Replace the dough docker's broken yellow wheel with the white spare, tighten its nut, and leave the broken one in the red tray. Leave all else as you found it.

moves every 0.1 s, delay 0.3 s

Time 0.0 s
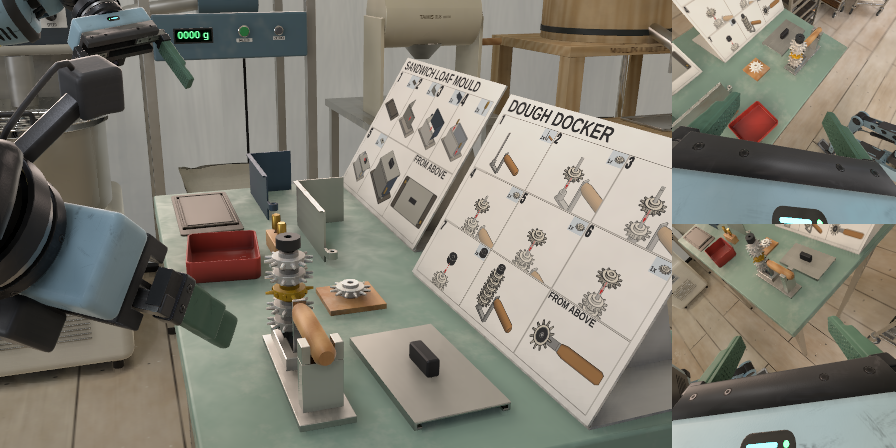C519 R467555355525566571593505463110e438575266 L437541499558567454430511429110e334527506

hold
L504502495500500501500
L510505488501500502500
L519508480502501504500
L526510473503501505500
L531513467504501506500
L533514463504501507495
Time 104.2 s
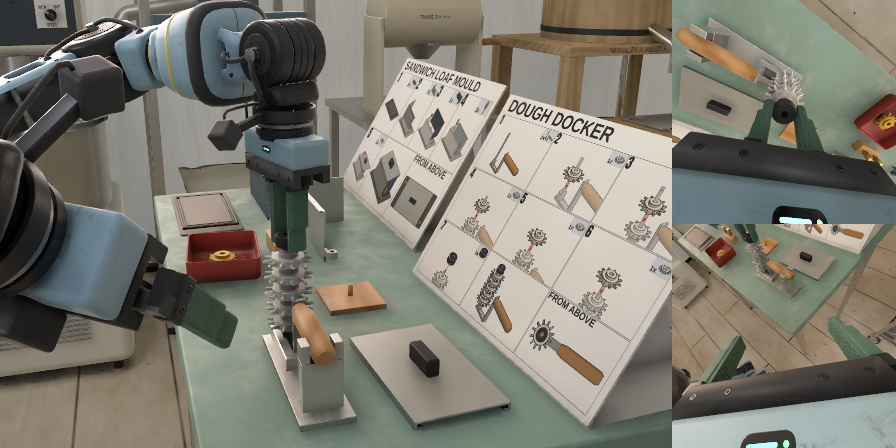C519 R467555355525566571593505463110e438575266 L486577445501600500464500593029e425532493

L500500501500525500500e502504500
L500500501500515500514
L500500500500507500510
L500500500
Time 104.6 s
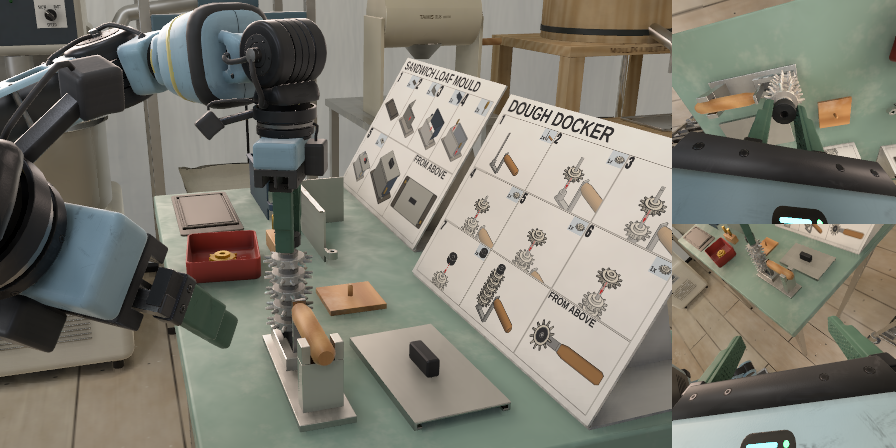C519 R468555355525566571593505463110e438575266 L486577445500600500521500598029e425532493

hold
L500500500500496500500
L500500500500477500500
L500500500500456500500e499497500
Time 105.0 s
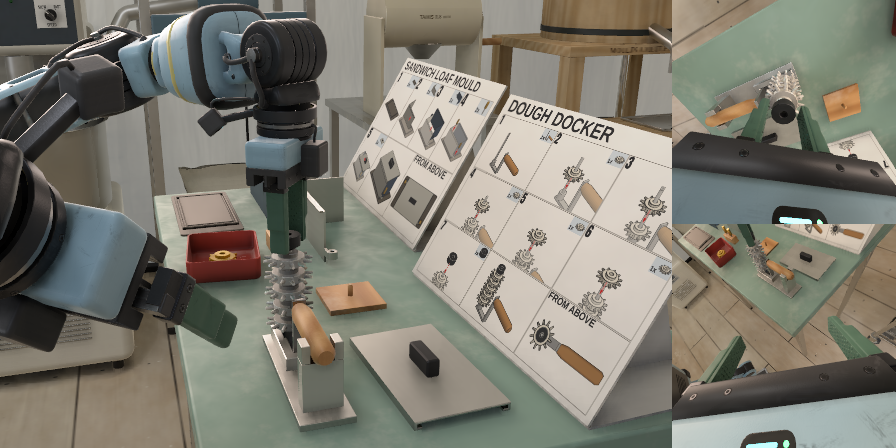C519 R467555355525566571593505463110e438575266 L486577445500600500535500594039e426533493

L500500500500447500500
L500500500500445501500
L500500500500444501500e500495498
L500500500500444500500
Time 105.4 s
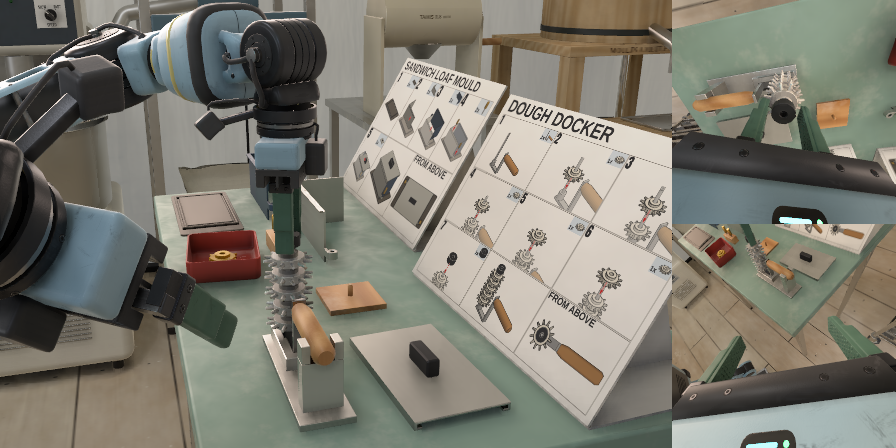C519 R467555355525566571593505463110e438575266 L486577445500600500492500600039e425532493

L500501500500445500500e499496499
L500500500500445500500
L500500500500444500500e499495499
L500499500500444500500
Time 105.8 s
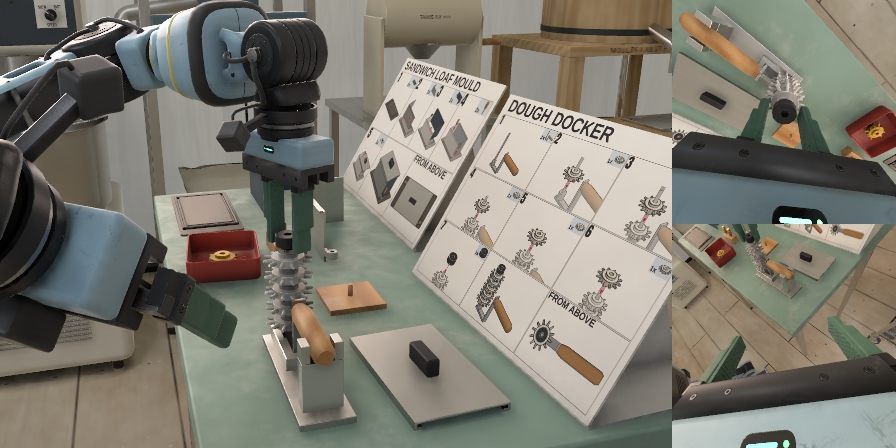C519 R468555355525566571593505463110e438575266 L486577445500600500421500561039e425529492

L500500500500445501500e499495498
L500500500500445501500
L500500500501444500500e499494498
L500499500501444500500
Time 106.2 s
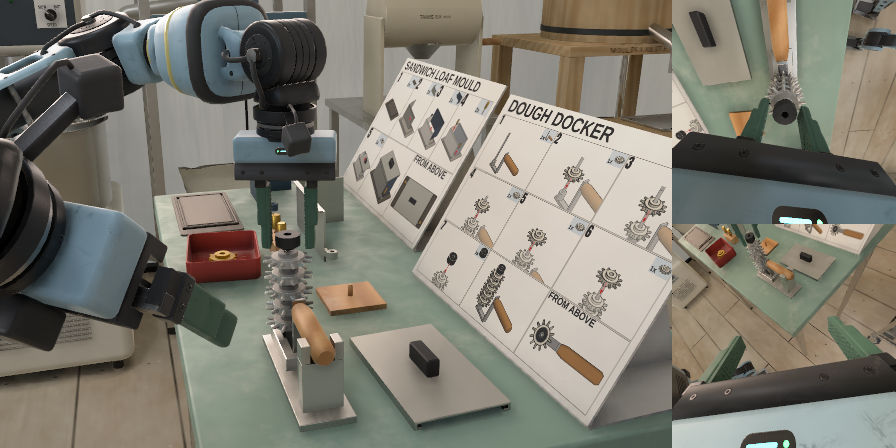C519 R467555355525566571593505463110e438575266 L486577445500600500400500493039e424527492

L500500500500445500500
L500500500500445500500e498494498
L500500499500445500500
L500500500500444500500
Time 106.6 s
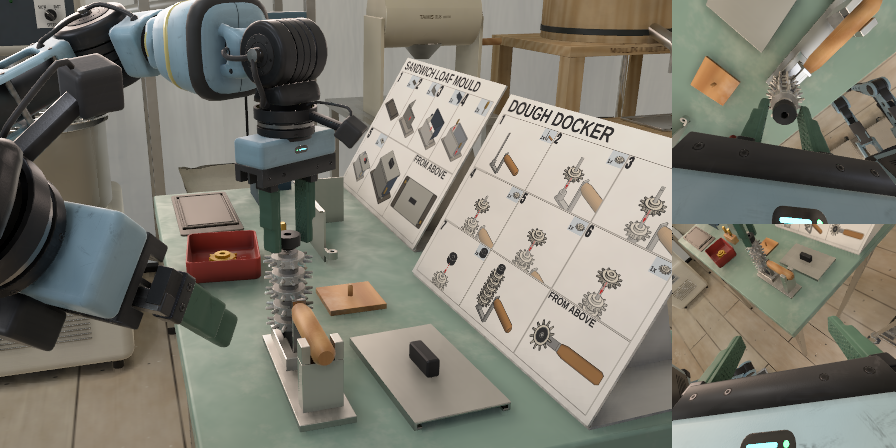C519 R467555355525566571593505463110e438575266 L486577445500600500446500416039e423524490

L500500500500444500500e498492497
L499500500500444501500
L500500500500445501500e499493496
L500500500501445500500
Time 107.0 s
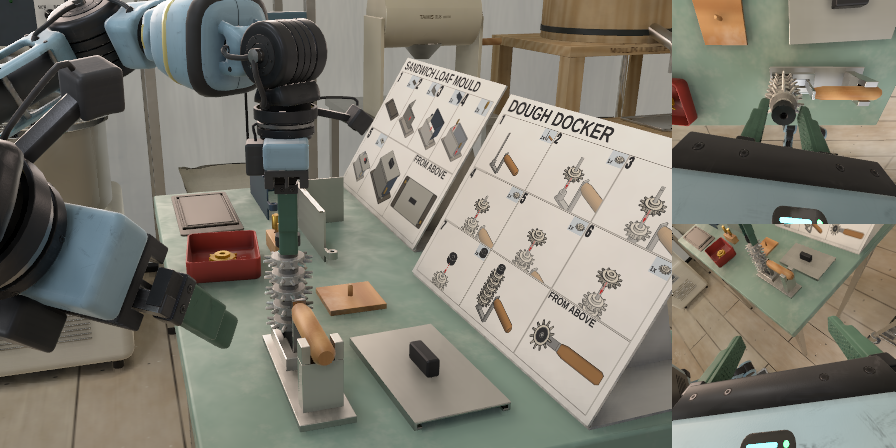C519 R468555355525566571593505463110e438575266 L486577445500600500526500403039e422520489

L500500500501444500500e498492496
L500499499500445500500
L500500500500445501500
L500500500500444501500e498490494
